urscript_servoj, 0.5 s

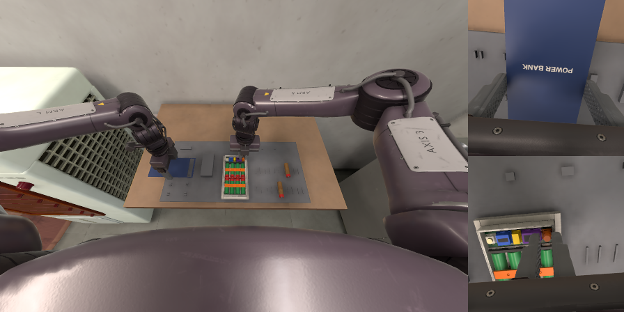R joints 91 16 -110 87 -70 2 -18, 479 -39 49, 0 0 -100, -1 -100 0, 12. L joints 95 56 -112 112 -73 -4 53, 423 251 68, 0 0 -100, 100 -2 0, 87. Torso joints 809. Base. Head 0 58. Camera 126 2 625, 53 0 -85, 0 -100 0
servoj([1.5933, 0.2723, -1.9176, 1.5196, -1.2295, 0.0351, -0.3088]) # right
rq_move(227) # right
servoj([1.6605, 0.9830, -1.9468, 1.9500, -1.2743, -0.0649, 0.9312]) # left
rq_move(52) # left
set_torso([0.809])
set_base([0.000, 0.000, 0.0000])
set_head([-0.0012, 1.0122])

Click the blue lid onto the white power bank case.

servoj([1.5932, 0.2663, -1.9157, 1.5175, -1.2328, 0.0367, -0.3053]) # right
rq_move(255) # right
rq_move(61) # left
